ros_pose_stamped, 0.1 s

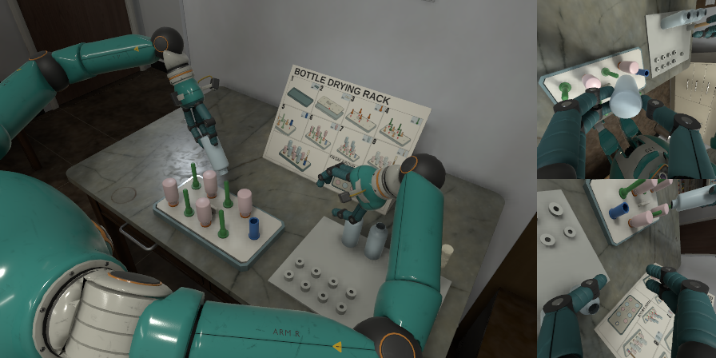R 562 -274 938, 12 70 -71, 28 66 70, 54, tips 0 -36 145, 12 35 147, -12 35 146. L 515 43 980, -9 -53 -84, -28 -80 53, 32, tips 0 25 145, 12 -24 147, -12 -23 147. Base. Camera -6 -512 1508, 61 44 -66, 60 -80 1
right_pose: {position: {x: 0.5620, y: -0.2736, z: 0.9380}, orientation: {x: 0.154, y: 0.911, z: 0.383, w: 0.000}}
right_gripper: {position: 0.0537}
right_thumb: {thumb_x: 0.0000, thumb_y: -0.0361, thumb_z: 0.1451}
right_index: {index_x: 0.0115, index_y: 0.0347, index_z: 0.1466}
right_middle: {middle_x: -0.0115, middle_y: 0.0349, middle_z: 0.1463}
left_pose: {position: {x: 0.5149, y: 0.0427, z: 0.9800}, orientation: {x: 0.948, y: -0.148, z: -0.003, w: 0.280}}
left_gripper: {position: 0.0315}
left_thumb: {thumb_x: 0.0000, thumb_y: 0.0250, thumb_z: 0.1451}
left_index: {index_x: 0.0115, index_y: -0.0244, index_z: 0.1466}
left_middle: {middle_x: -0.0115, middle_y: -0.0228, middle_z: 0.1466}
base: {forward: 0.0000, left: 0.0000, turn_left: 0.000}

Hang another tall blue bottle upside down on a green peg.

right_pose: {position: {x: 0.5771, y: -0.2878, z: 0.9261}, orientation: {x: 0.193, y: 0.943, z: 0.271, w: -0.001}}
right_gripper: {position: 0.0539}
right_thumb: {thumb_x: 0.0000, thumb_y: -0.0363, thumb_z: 0.1451}
right_index: {index_x: 0.0115, index_y: 0.0352, index_z: 0.1467}
right_middle: {middle_x: -0.0115, middle_y: 0.0344, middle_z: 0.1463}
left_pose: {position: {x: 0.5148, y: 0.0744, z: 0.9804}, orientation: {x: 0.971, y: -0.176, z: 0.000, w: 0.163}}
left_gripper: {position: 0.0170}
left_thumb: {thumb_x: 0.0000, thumb_y: 0.0097, thumb_z: 0.1399}
left_index: {index_x: 0.0115, index_y: -0.0116, index_z: 0.1428}
left_middle: {middle_x: -0.0115, middle_y: -0.0116, middle_z: 0.1429}
base: {forward: 0.0000, left: -0.0001, turn_left: 0.000}
